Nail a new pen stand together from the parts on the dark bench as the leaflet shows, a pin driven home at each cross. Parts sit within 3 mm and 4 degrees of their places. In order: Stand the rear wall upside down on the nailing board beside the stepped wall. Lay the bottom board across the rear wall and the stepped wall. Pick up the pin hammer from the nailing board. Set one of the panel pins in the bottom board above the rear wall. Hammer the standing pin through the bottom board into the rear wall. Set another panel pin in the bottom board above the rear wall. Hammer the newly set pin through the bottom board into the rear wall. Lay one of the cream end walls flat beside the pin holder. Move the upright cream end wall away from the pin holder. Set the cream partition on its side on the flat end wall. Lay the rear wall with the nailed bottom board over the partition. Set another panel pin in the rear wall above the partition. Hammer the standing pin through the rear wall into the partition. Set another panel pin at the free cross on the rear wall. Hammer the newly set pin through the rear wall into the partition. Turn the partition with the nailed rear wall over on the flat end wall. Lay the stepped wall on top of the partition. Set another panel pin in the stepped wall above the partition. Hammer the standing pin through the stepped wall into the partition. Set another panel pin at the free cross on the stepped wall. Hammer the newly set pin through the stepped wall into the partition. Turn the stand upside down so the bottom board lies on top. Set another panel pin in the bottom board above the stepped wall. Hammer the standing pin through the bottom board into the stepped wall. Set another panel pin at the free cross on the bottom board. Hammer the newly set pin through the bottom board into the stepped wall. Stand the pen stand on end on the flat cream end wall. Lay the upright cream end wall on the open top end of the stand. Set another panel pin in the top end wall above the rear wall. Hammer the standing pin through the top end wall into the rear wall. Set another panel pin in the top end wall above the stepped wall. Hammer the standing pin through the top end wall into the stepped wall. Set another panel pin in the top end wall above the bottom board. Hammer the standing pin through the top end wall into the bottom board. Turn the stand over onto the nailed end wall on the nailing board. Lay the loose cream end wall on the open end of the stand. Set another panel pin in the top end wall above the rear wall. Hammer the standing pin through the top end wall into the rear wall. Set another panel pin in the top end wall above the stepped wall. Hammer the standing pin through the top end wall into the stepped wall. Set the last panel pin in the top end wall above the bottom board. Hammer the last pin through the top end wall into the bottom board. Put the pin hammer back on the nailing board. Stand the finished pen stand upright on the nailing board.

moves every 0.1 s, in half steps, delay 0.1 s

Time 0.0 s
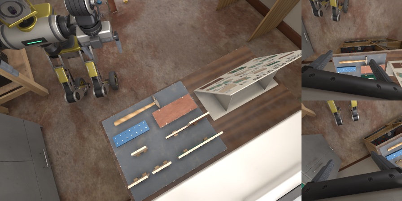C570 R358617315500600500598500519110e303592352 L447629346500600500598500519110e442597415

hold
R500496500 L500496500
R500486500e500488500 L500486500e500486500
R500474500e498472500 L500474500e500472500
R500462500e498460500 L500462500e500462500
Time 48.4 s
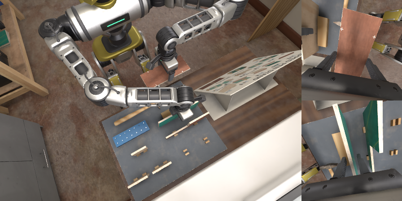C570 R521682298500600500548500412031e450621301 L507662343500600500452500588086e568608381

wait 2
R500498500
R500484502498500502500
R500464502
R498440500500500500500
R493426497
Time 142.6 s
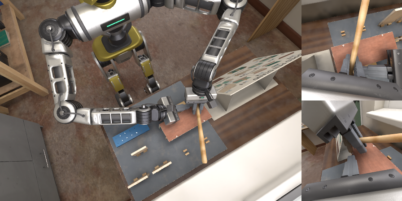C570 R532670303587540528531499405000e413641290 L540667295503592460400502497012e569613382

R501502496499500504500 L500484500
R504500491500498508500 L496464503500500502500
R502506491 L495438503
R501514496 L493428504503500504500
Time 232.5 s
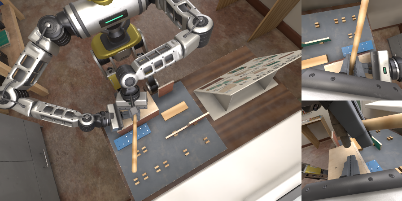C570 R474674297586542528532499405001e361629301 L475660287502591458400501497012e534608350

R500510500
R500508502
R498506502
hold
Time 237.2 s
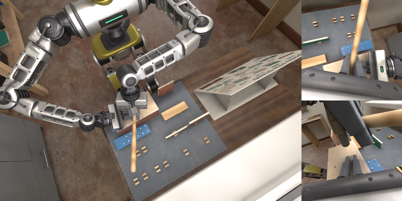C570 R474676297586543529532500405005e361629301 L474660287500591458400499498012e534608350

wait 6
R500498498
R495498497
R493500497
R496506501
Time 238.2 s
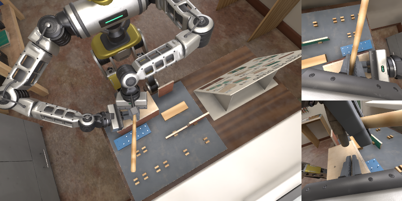C570 R474676297586543529532500405005e361629301 L474660287500591458400499498012e534608350

R498508500500500500495
R500506500 L500500500
hold
R500506500500500502500
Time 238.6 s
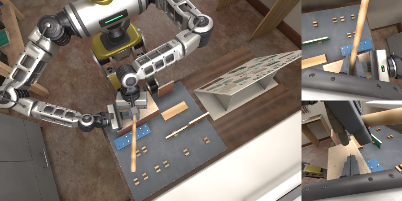C570 R473676297586543529532500405001e361630301 L474660287500591458400499498012e534608350

hold
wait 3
L502524500
L507590496500498500500
L507594496
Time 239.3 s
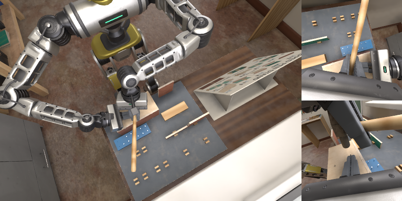C570 R473676297586543529532500405001e361630301 L475664287500591458400499497012e534609350

L498482498
L496448501497500496500
L499522496
L504576499
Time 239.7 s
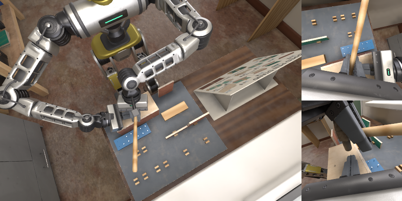C570 R473676297586543529532500405001e361630301 L475665287501591457400499497012e534611350

L500484500
L496446501
L501524496
L506580499
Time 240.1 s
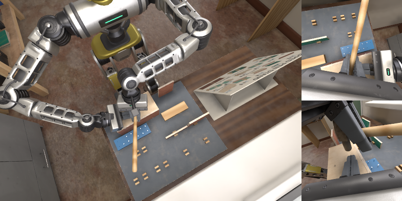C570 R473676297586543529532500405001e361630301 L474665287501590457400499497012e534611350

Re502502500 L500486500e502486502
L494416501e498446500
L493418497
hold
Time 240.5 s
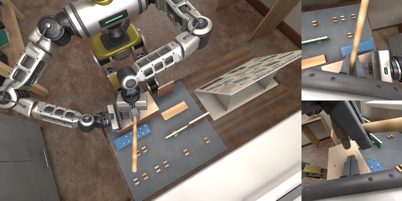C570 R473676297586543529532500405000e361630301 L474660287501590457400499497012e534609350

hold
L500498500
R500500500500500500500
L500498500
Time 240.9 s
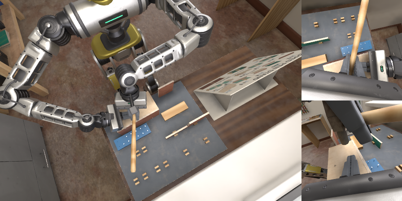C570 R473676297586543529532500405000e361630301 L474659287501591458400499497012e534607350

hold
hold
R500500500500500500513
hold
hold
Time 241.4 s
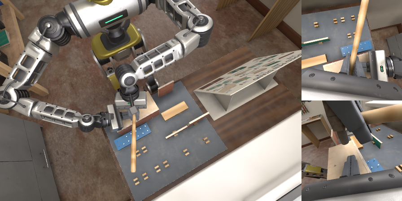C570 R473676297586543529532500405000e361630301 L474659287501591458400499497012e534607350

hold
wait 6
R500498500498500502500
R493496497500500500500
R483496495
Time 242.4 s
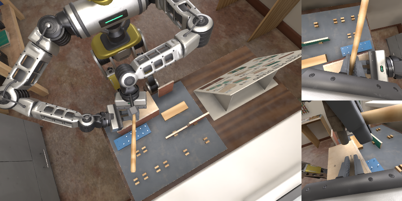C570 R473676297585543529532500405013e361630301 L474659287501591458400499497012e534607350

R481498496
R489498498500500498500
R494500511
R488500529500500500487
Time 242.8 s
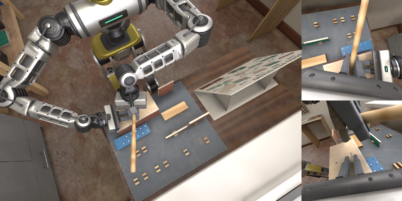C570 R470675296586542529532500405013e358629303 L474659287501591458400499497012e534607350

R493502536
R508502529
R514508520
R508514509
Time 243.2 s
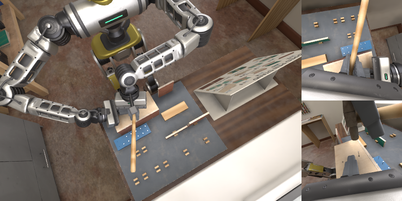C570 R470675302586542529532500405000e357629304 L474659287501591458400499497012e534607350

R500514502
hold
hold
hold
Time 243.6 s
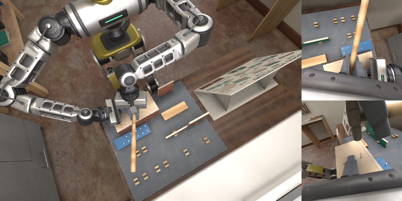C570 R471676304586541529532499405000e357630304 L474659287501591458400499497012e534607350

L500500500
L498508500
L496514501498500502500
L496512501
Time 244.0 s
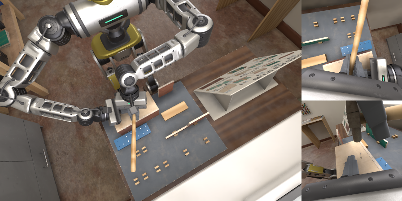C570 R471676304587541529532499405000e357630304 L474660287501591458400499497012e534607350

L500514500
L506566499
L510606498
L504520499
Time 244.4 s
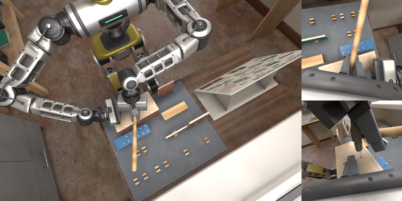C570 R471676304587541529532499405000e357630304 L474670287500590457400498497012e534611350

L496438503
L498492492
L506580499
L502520502
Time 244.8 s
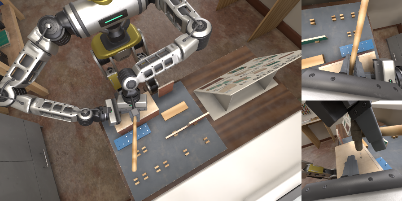C570 R471676304587541529532499405000e357630304 L474670287500590457400499497012e534612350

L496430503
L499492494e500490498
L506592499e498544500
L502526500e500510498
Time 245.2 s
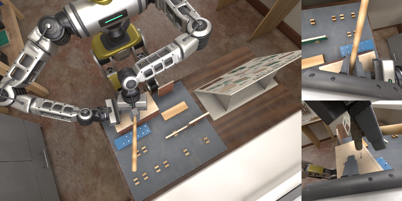C570 R471676304587541529532499405000e357630304 L474670287500590457400499497012e534611350

L496422503e498452500
L499492494
L506600501
L504534501
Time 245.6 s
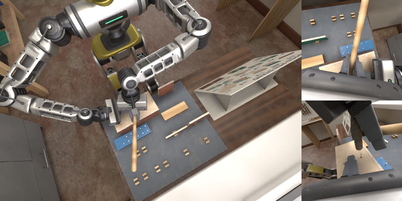C570 R471676304587541529532499405000e357631304 L474670287500590457400499497012e534611350

L495410503
L491394496
L495446503
hold
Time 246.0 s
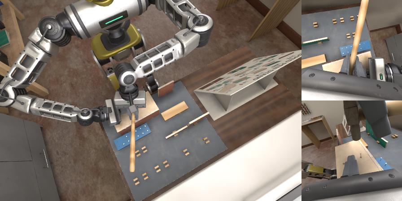C570 R471676304587541529532499405000e357630304 L473657287500590457400498497012e534607350

L500500498
L498498500
L500486500500500498500
L500478498
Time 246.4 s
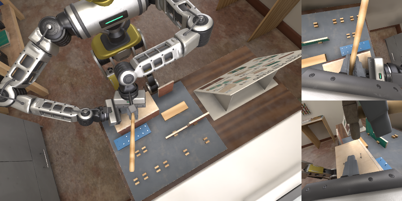C570 R471676304587541529532499405000e357630304 L473657287500590457400498497012e534607350

L500482498
L502512500
L509616496
L515688495
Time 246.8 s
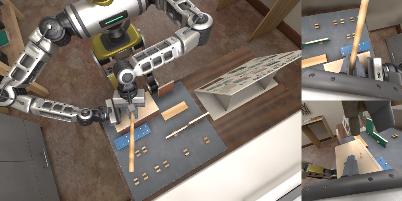C570 R471676304587541529532499405000e357630304 L473658287501590456400499497012e533606350

L504550499e502520498
L495404507502500498500e498440500
R499502496500500500500e502500498 L497508484494500501500e500512500
Re498504500
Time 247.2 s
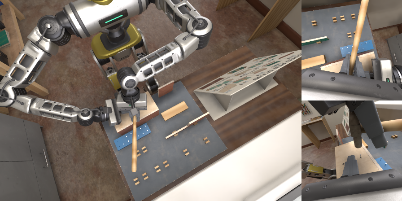C570 R471676303587541529532499405000e357630304 L474661286501590456400499497012e534609350

L504548497
hold
hold
L500500500
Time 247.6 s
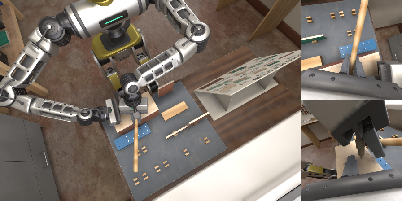C570 R471676304587541529532499405000e357630304 L474672286500590457400498497012e534615350

L498486502
L496468503498500500500
L497446505
L495438507
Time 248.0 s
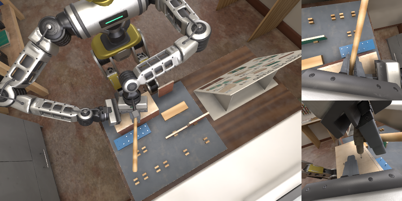C570 R471676304587541529532499405000e357630304 L474668286500590456400498497012e534613350

L497446505500502498500
L496462503
L498480502
L500508500
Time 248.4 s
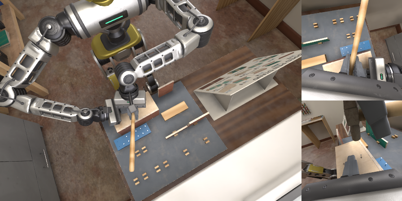C570 R471676304587541529532499405000e357630304 L473657287500590456400499498012e534608350

L509600496
L513664495
L504544501
L495420507
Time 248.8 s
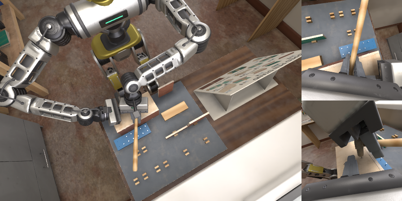C570 R471676304586541529532499405000e357630304 L474672287499591458400498498012e534616350

L498492492494498499500
L508608498e498550500
L504538499
L497424507
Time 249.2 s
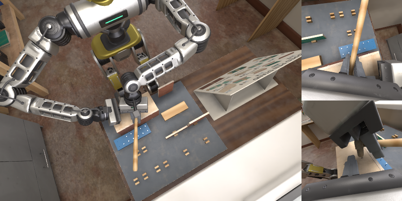C570 R471676304587541529532499405000e357630304 L474672287499590457400498497013e534616350

L497494495
L508606500
L504536499
L499426504
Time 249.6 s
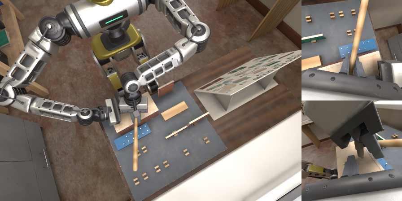C570 R471676304587541529532499405000e357630304 L474673287499590457400498497013e534616350

L499496494
L506606501e500550502
L502536502e498512498
L497412507e498442500
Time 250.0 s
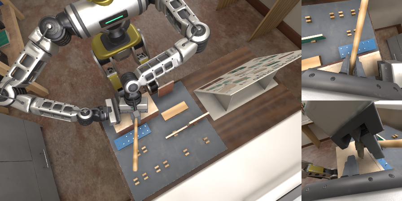C570 R471676304587541529532499405000e357630304 L474673287499590457400498497012e534616350

L491394496e500444502
L493442506500502500500
hold
hold
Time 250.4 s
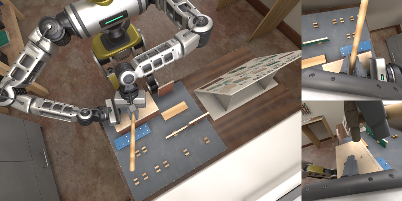C570 R471676304587541529532499405000e357630304 L473659287500590456400499497012e534608350

L500490500
L500484500
L500486500498500500500
L502512500
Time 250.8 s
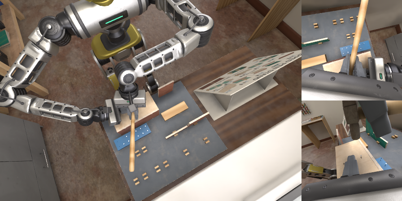C570 R471676304587541529532499405000e357630304 L473657287500590456400499497012e534607350

L509612496
L515684495
L504548501
L498416509e496444499
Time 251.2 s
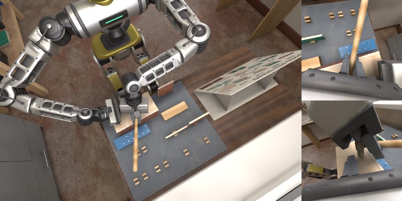C570 R471676304587541529532499405000e357630304 L474673287498590456400497498013e535617351

L498494492
L506618501
L504540501
L499418506
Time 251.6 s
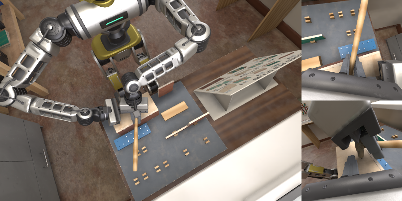C570 R471676304587541529532499405000e357631304 L474673287498590456400497498012e535616350

R499502496 L493504483492502502500
L496554493498502502500
hold
L502504500
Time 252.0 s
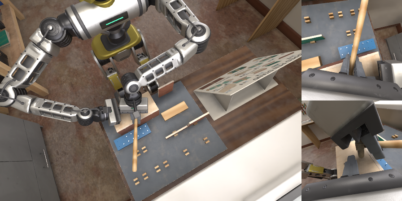C570 R471676304587541529532499405000e357631304 L474673286498589455400497498012e534616350

hold
hold
L500486502
L498466502500498498500
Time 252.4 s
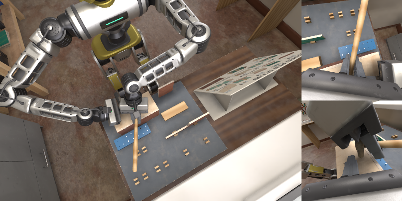C570 R471676303587541529532499405000e357631304 L474673286498589455400497498012e535616350

L498440502
L497432505502500498500
L497438505502500498500
L496456503
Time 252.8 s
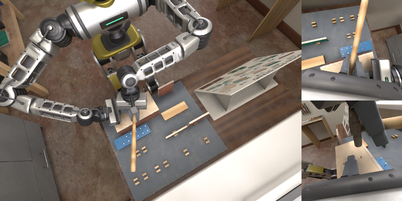C570 R471676303587541529532499405000e357631304 L474661287500589455400499497012e534611350

L498478502
L502512500
L511618496500498500500
L515688495e500592498
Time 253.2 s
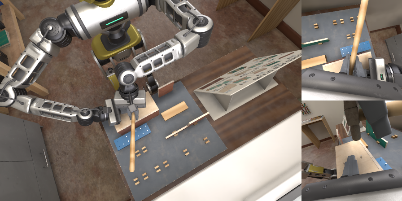C570 R471676304587541529532499405000e357631304 L474660287501589455400499497012e534608350

L504546501
L498410509
L498490492
L508622498
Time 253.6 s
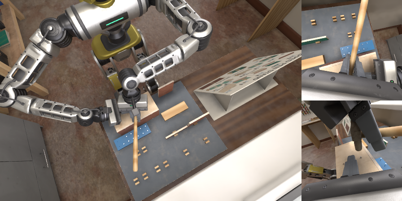C570 R471676303587541529532499405000e357631304 L474663286501589455400499496013e534612350

L502540502
L497410507e498442500
L496490493e500488498
L508622498e496564499
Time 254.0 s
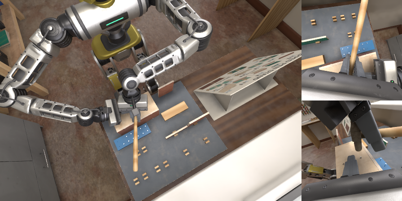C570 R471676303587541529532499405000e357631304 L474663286501589454400499496013e534612350

L504542501e502520500
L497390507e498434502
Re498506502 L493506485494502501500e498510500
Le498548498
